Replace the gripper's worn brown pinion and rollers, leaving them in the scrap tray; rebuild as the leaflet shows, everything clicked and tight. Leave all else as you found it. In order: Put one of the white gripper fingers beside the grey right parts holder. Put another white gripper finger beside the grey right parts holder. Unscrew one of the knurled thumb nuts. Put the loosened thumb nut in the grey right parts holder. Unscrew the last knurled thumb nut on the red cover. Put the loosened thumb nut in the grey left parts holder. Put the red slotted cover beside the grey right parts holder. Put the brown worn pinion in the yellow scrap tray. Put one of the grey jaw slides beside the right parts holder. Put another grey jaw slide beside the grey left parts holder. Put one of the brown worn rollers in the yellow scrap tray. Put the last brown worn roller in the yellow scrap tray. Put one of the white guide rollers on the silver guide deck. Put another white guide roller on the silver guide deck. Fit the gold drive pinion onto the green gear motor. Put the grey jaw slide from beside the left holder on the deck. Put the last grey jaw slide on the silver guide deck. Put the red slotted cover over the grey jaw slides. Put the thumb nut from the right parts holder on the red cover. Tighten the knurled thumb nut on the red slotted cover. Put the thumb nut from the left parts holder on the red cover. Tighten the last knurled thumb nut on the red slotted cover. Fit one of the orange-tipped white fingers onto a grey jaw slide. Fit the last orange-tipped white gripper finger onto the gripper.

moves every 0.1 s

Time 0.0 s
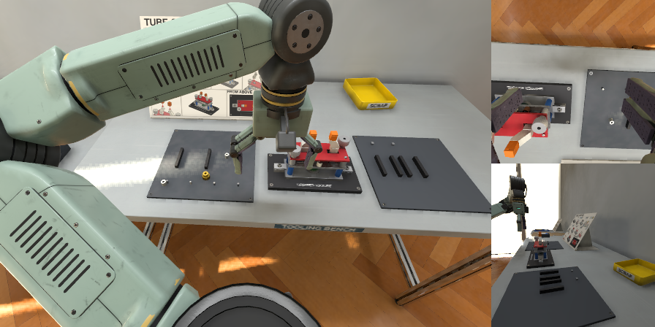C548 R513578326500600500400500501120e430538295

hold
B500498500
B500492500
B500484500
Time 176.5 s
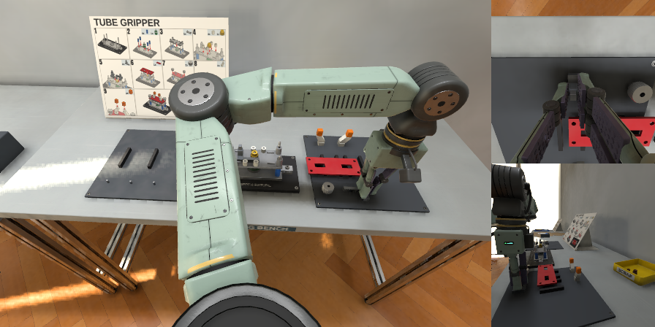C548 R571603332500600500400500506011e481552335

R500496501
R500489501
R492481503
R479475506499500500500
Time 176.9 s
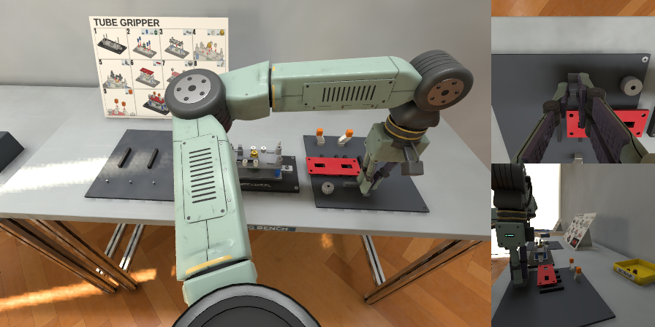C548 R569598333500600500400500506011e481550334

R466473511497500500500
R456474515496500500500
R451477517496500501500e459484480
R450477517496499501500e461482477
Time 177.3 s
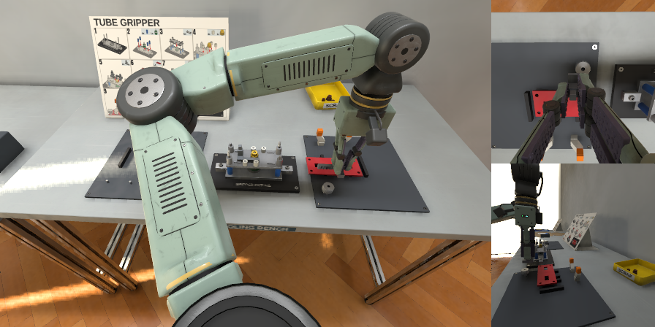C548 R551587339500600495400500506011e466547328

R449476517496499501500e465490479
R449477518496500501500e469496481
R448482519496500501500e470487476
R447488518496500501500e471489475
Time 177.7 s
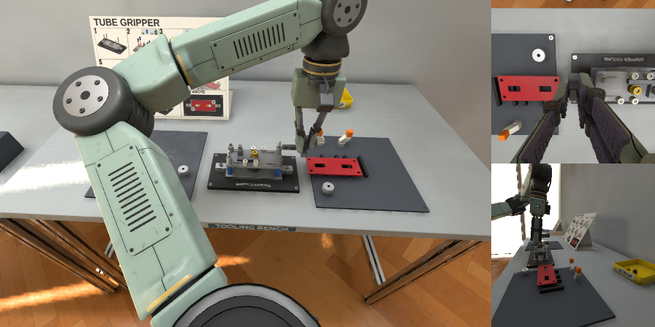C548 R529579346500599489400500505011e451543319

R451497516496500501500e475499481
R458507515497500501500e478500482
R471513510498500501500e485496485
R486514505e492497491
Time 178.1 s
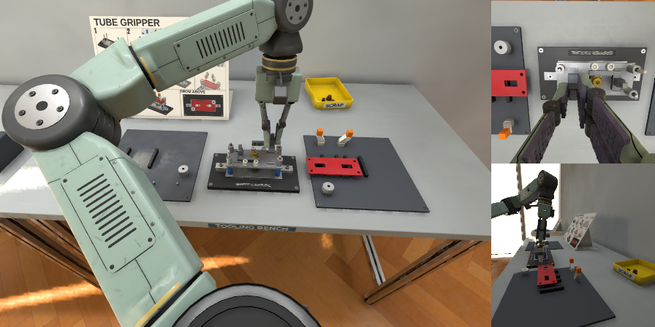C548 R514582351500599485400500505011e442542311

R497511501
hold
R500501500
hold
hold
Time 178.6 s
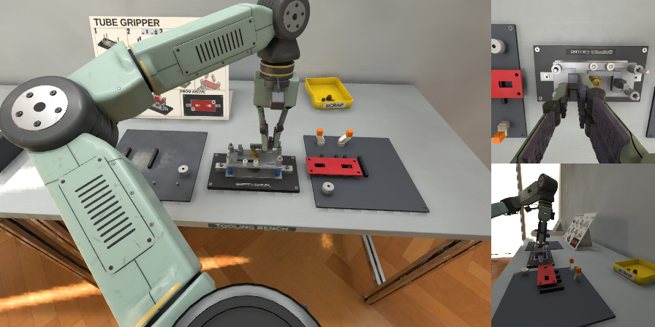C548 R514584352499599485400500505011e441542311

R500501500
R500502499
R499503499
R499503498
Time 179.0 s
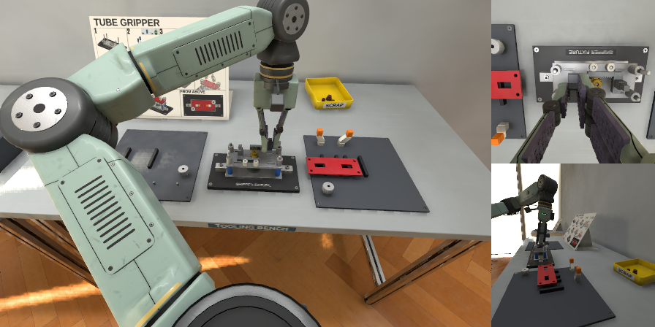C548 R514585351499599485400500505011e441542310

R500504498
R500504499
R500503501
R500502502501500499500
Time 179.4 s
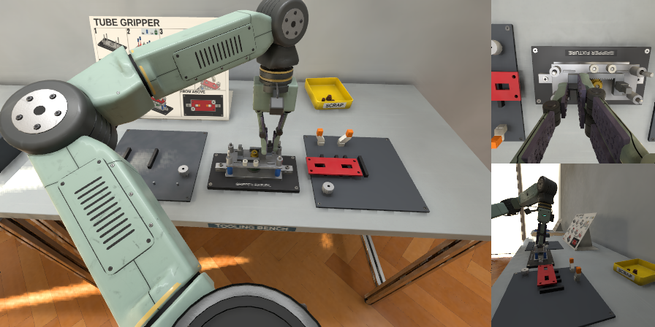C548 R514586351499599485400500505011e441543310

R500502502503500499500
R500502500505500500500
R500503498505500500500
R500503498
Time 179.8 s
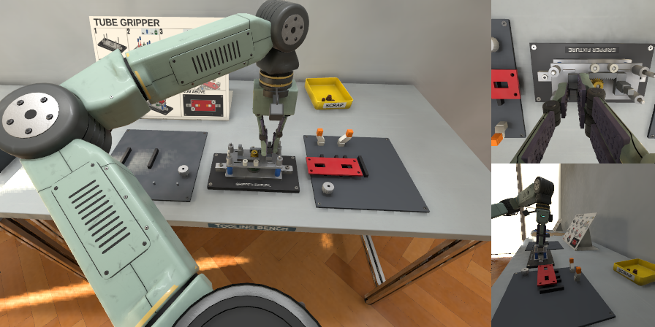C548 R514587351499600491400500505011e439543309

R500503499
R500503500
R500503500
R500502501501500500500
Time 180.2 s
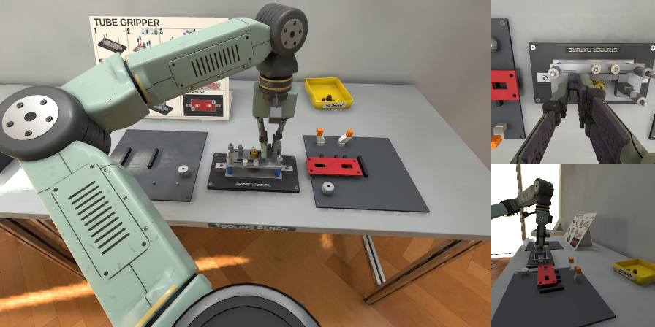C548 R514589351500600491400500505011e439544309

R500501501503500500500
R500501499506500500500
R500502498507500500500
R500502498
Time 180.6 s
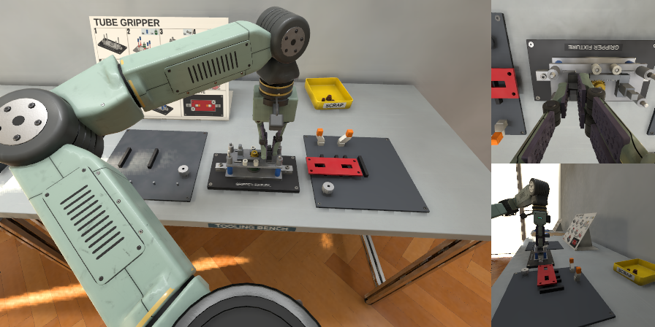C548 R514589351500600499400500505011e437544307

hold
R500501499500500500500
hold
hold
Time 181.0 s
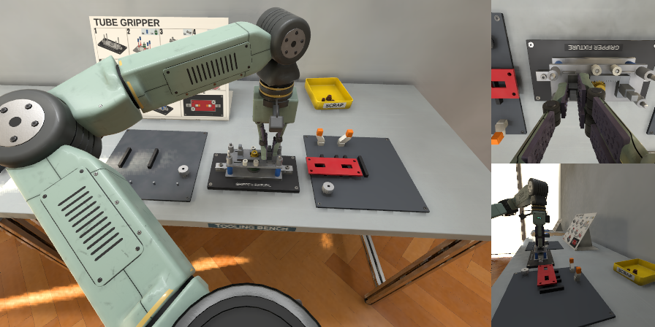C548 R514589350500600500400500505011e436544306

hold
R500501500500500500510
hold
hold
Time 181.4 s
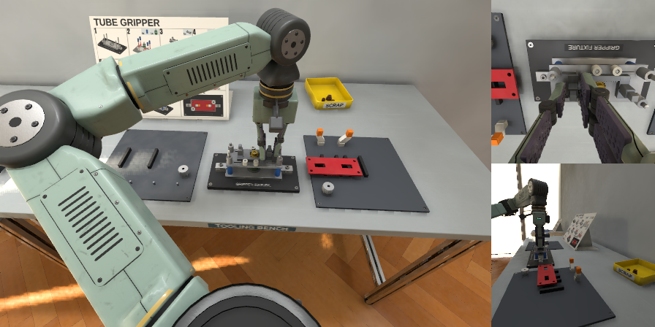C548 R514590350500600500400500506022e436544306

hold
R500496500
R500488500
R501478500500499500500
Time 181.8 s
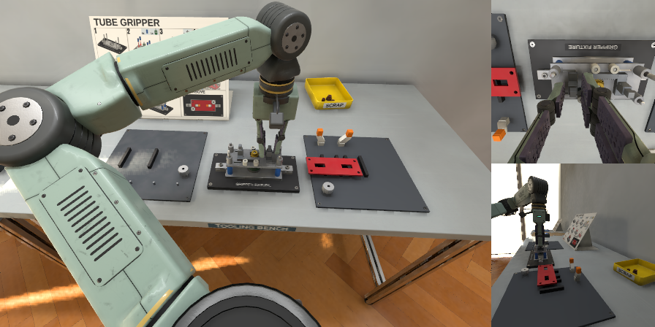C548 R514586350500600500400500505021e437543306

R503469500500498500500
R514473501500486500500
R533486502500466500500e525477511
R547502502500451500500e533484521
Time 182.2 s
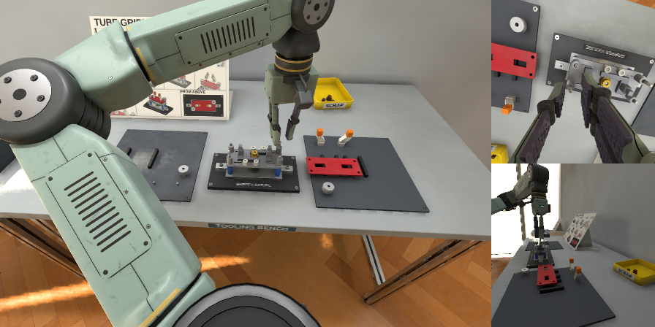C548 R523578351500600500404500473022e443535308

R553514503500446500500e536497528
R552521503500446500500e536512533
R551525503500446500500e537513531
R550528502501447500500e537516529
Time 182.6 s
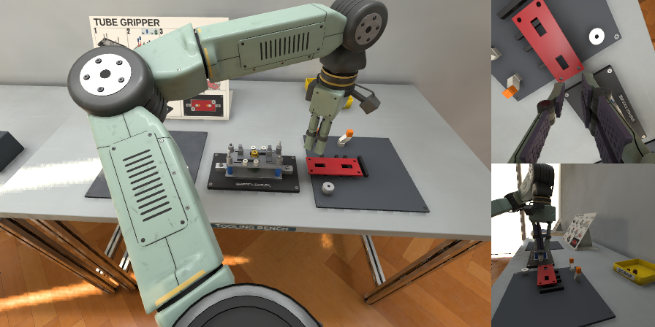C548 R544587352499600499451499413022e458537320

R547527502501452500500e535510522
R535524502501464499500
R521519501501478499500
R508513500501490499500
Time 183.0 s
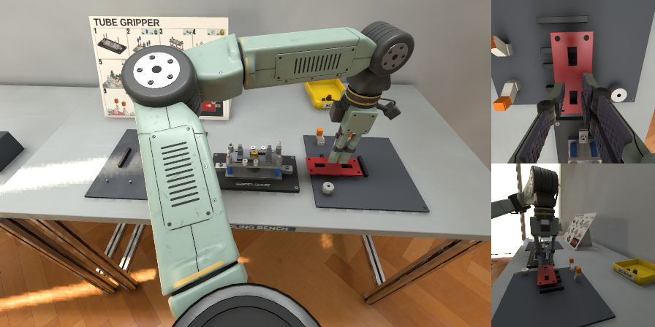C548 R556595352499600500492500400022e470539327

hold
hold
hold
hold
R500502501500500500540
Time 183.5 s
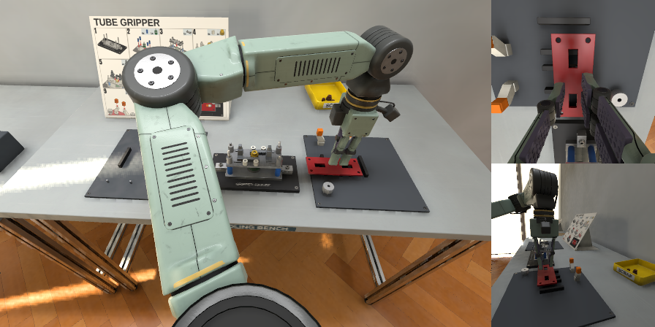C548 R557597352500600500495500400022e470540327

R500504501500500500540
R500505500500500500540
R500504500500500500540
R500504500500500500540
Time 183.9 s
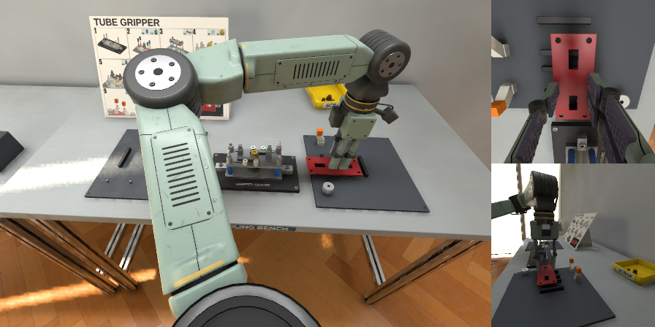C548 R557598352500600500495500400037e470540328

R500504500
R500505500
R500505500
R500507500500501500500
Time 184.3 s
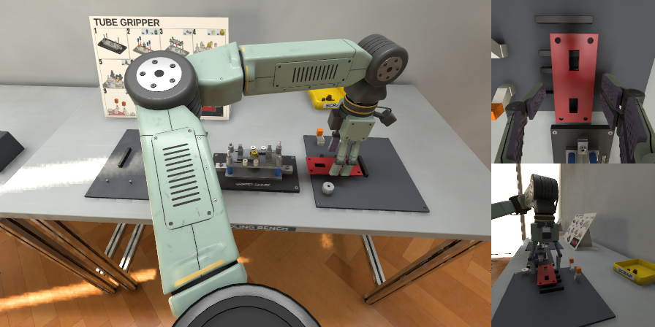C548 R557600353500600500495500400072e470541328

R500509500
R500511500
R500511500
R500507500
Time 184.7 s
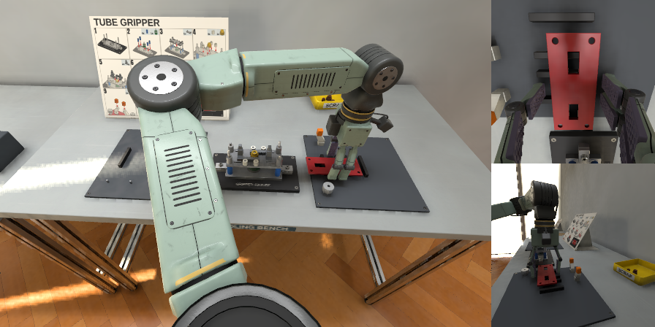C548 R557604352500600500494500400073e470543329

R500503500
hold
hold
R500500500500500500479
hold
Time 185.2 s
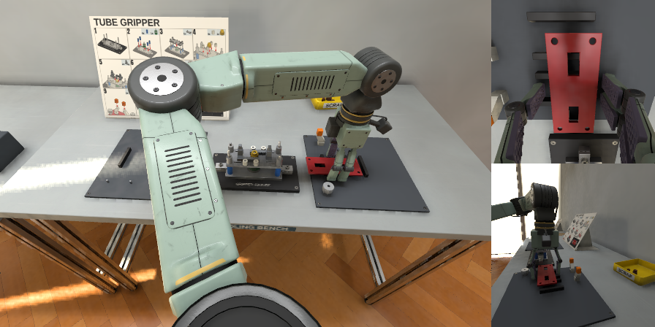C548 R557605353500600500494500400072e470543329

hold
hold
hold
hold
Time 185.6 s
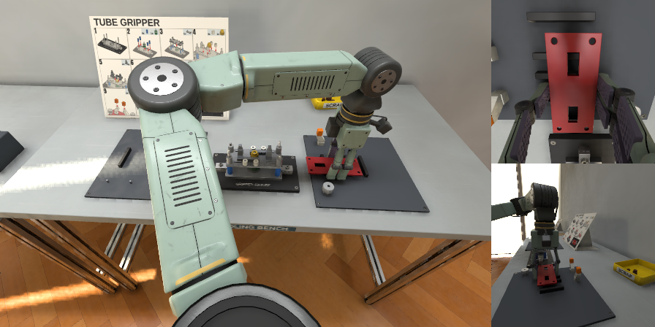C548 R557605352500600500494500400058e470543329

hold
R500500500500500500490
R499499500
R499492500
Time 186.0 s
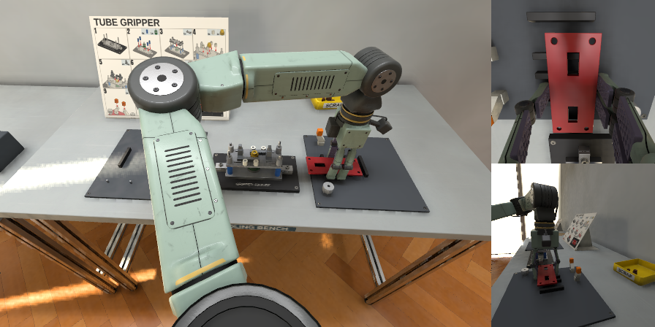C548 R557605352500600500494500400058e470543329

R498483500
R489471500
R478463500
R466459499
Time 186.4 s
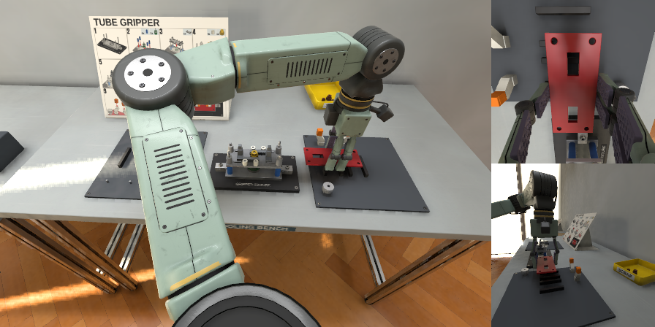C548 R554597352500600500494500400058e466539325

R458460498
R451468498
R446477499
R443490498
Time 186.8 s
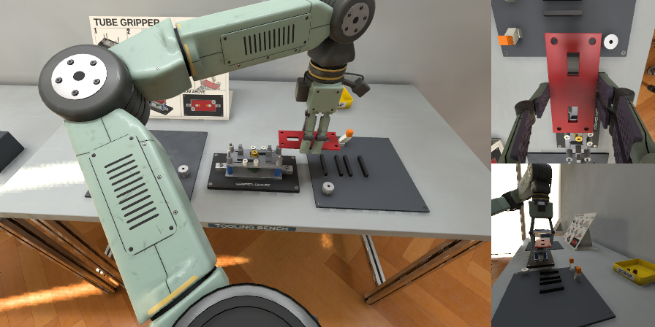C548 R533581352501600501494501400058e451535315

R441498498499499501500
R444503498
R452504499
R466507499
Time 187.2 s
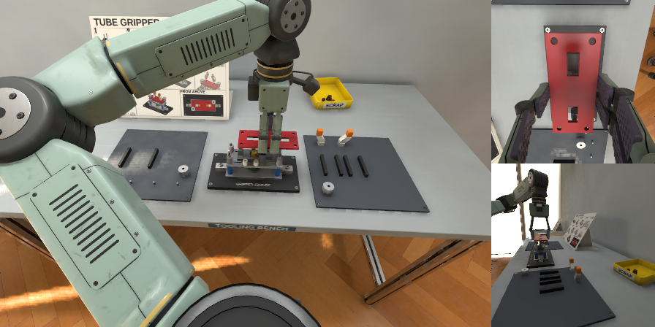C548 R510581351500600500495500400058e436539303

R481509500
R492507500
hold
hold
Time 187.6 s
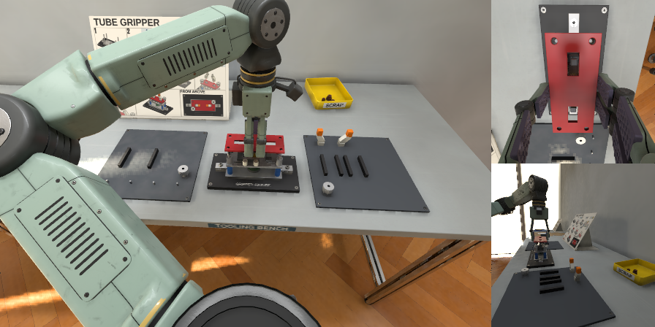C548 R505584351500600500495500400058e432541300

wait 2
R500501499
R500503499
R500504500
R500504500
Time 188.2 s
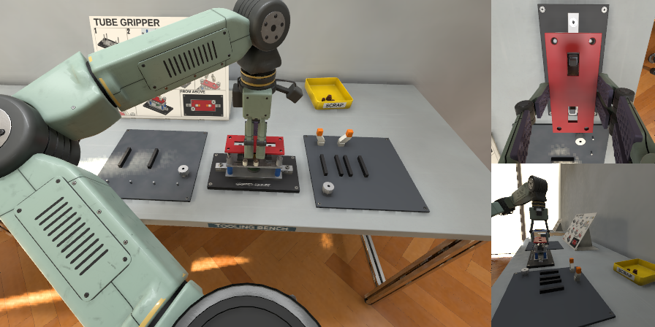C548 R505584351500600500495500400058e432542301

R500504500
R500504500
R500505500
R500505500
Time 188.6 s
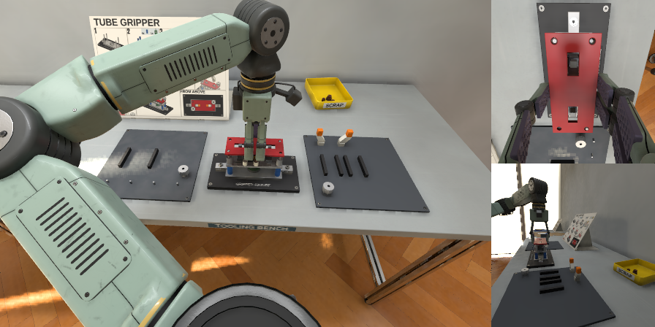C548 R505586351500600500495500400058e432543301

R500504500
R500504500
R500504500
R500504500
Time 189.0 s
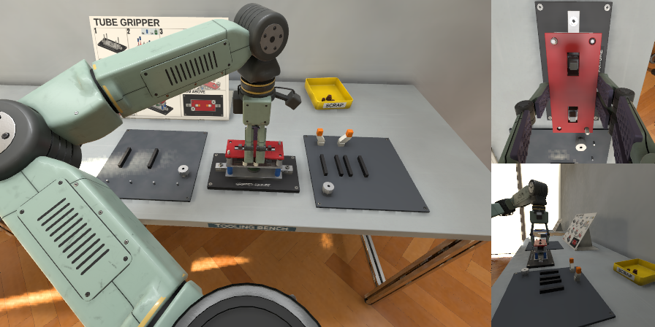C548 R505588351500600500495500400058e432544301

R500504500
R500504500
hold
hold
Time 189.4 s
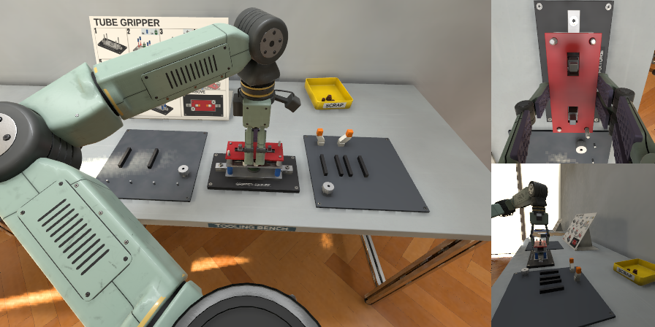C548 R505590351500600500495500400058e431544301

R500501500500500500512
hold
hold
hold
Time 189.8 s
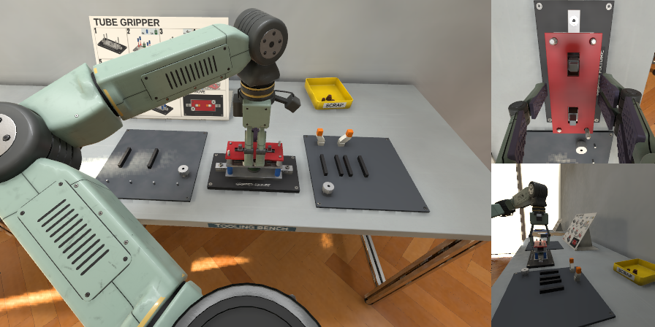C548 R505590351500600500495500400067e431544301

hold
hold
R500496500
R500489500
R506482498500494500500
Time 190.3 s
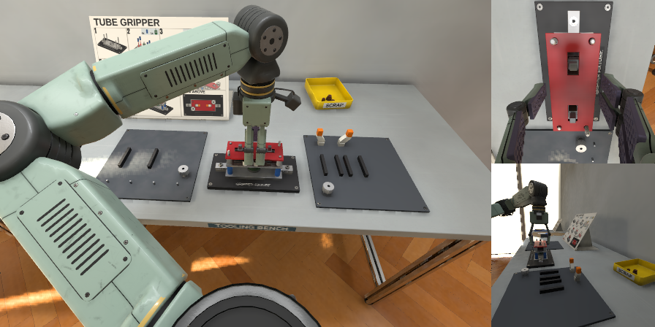C548 R505588351500600500495500400070e432543301

R516478494500483500500
R528481489500470500500
R537490486500459500500e521473507
R543499484500454500500e522487516
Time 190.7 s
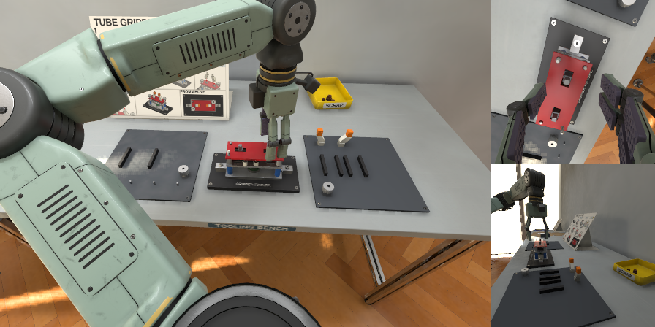C548 R513581348500600500525501403070e438534302

R544504483500452500500e523498523
R545507483500451499500e525504526
R545511483500450499500e526508528
R543515484500452499500e528508526
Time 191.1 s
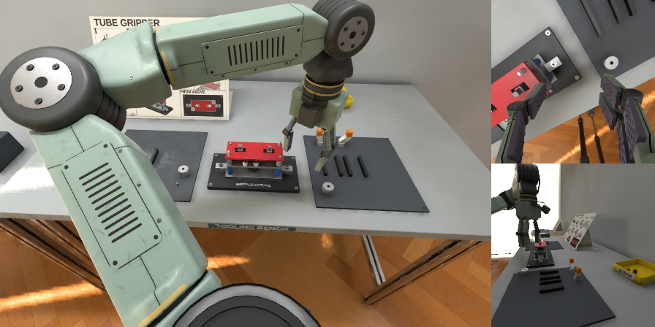C548 R534584340500600500586501449070e449534313

R540516485500455499500e528516528
R534516487500462499500e525517524
R522515492499476499500e516509514
R510513496500488500500e507503506
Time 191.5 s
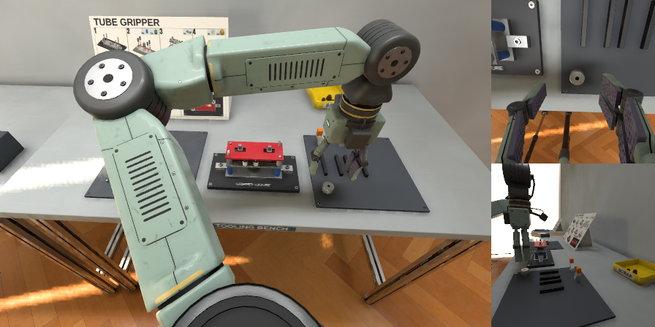C548 R548590335500600500600500500070e459539322

Re501502502
hold
hold
hold
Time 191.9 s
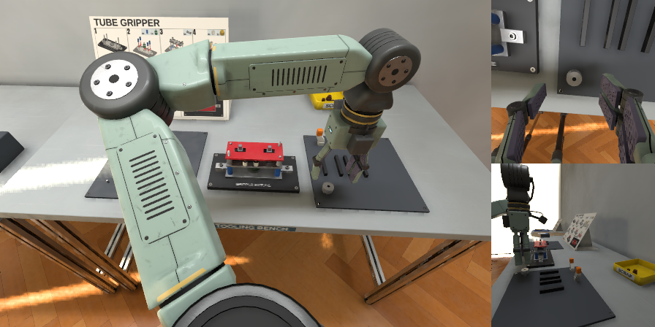C548 R549592334500600500600500504070e460539322

hold
R500504500500499500466
R500507500
R501509500500499500500
R501509500
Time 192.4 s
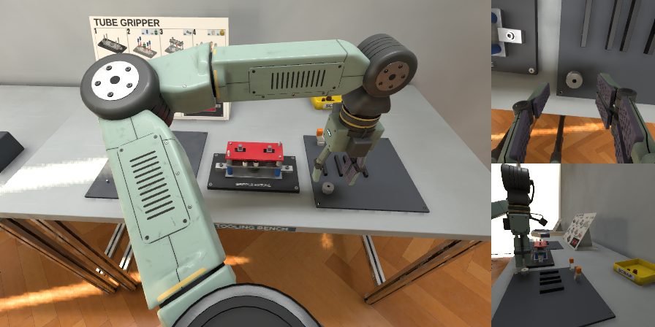C548 R549594334500600500600500505057e459540323

R500509500500499500500
R500509500500498500500
R500510500
R500511500
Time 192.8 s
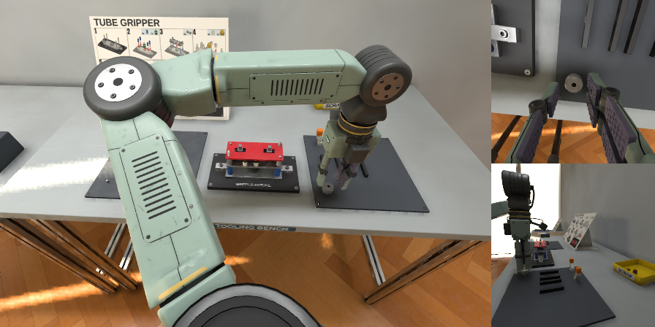C548 R549598334500600500600500507036e459541323

R500511500
R500510500
R500506500500499500500
hold
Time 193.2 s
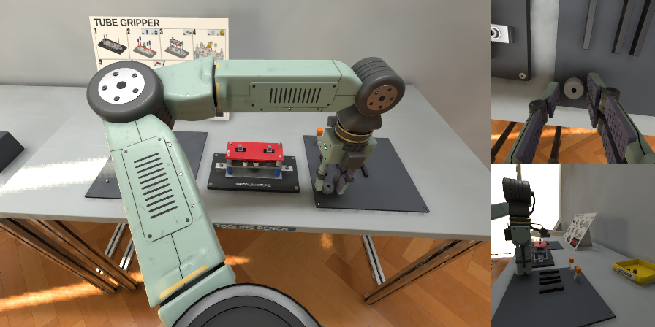C548 R549602334500600500600500507036e459543324

hold
R500500500500500500481
hold
hold
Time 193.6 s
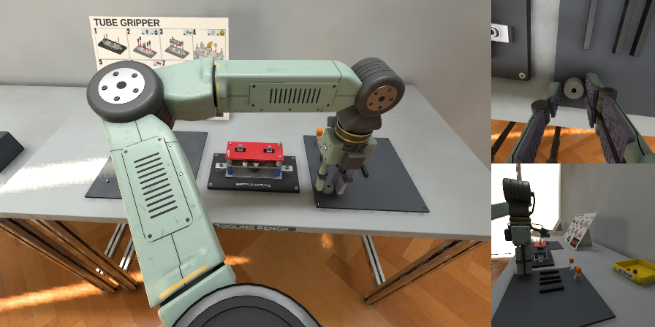C548 R549602334500600500600500508032e459543324

hold
hold
hold
hold
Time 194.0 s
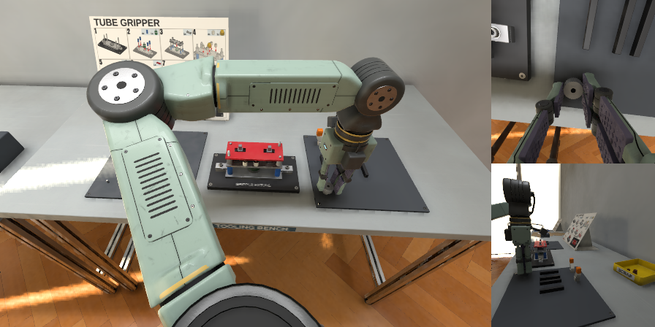C548 R549603334500600500600500508024e459543324

R500500500500500500490
R500499500
R499493501500498500500
R496485503500494500500
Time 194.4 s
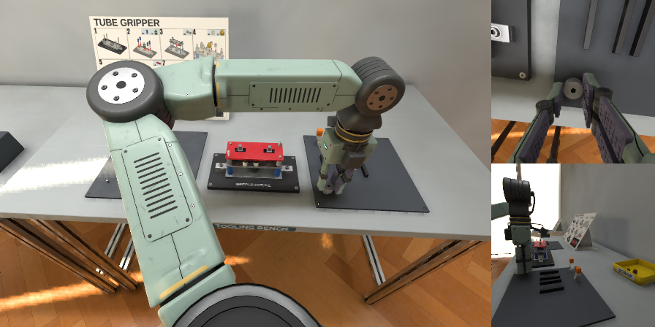C548 R549602334500600500600500509024e459542323

R487478510500480500500e490494492
R477473517500466500500e484499490
R470471522500455499500e479493483
R468472523500451500500e481485480
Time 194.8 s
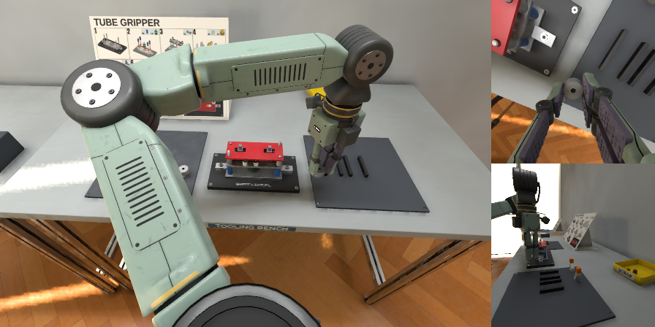C548 R541591340501600500587500549024e453540319

R466470524500448501500e483490483
R466471524500449500500e486489483
R467475523500451500500e488483480
R470479520500456501500e492480481
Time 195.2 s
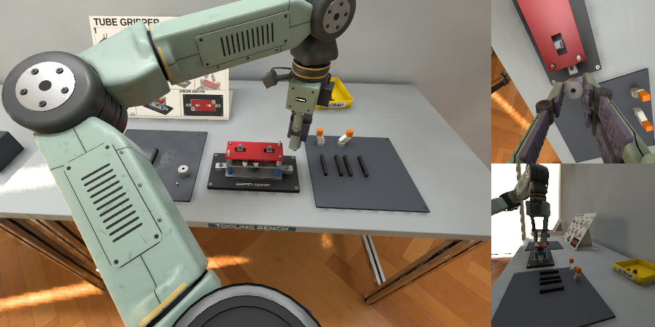C548 R528580350501600500539500592024e446534310

R479491515500468501500e495487487
R488502509500481500500
R495505504500492500500
hold
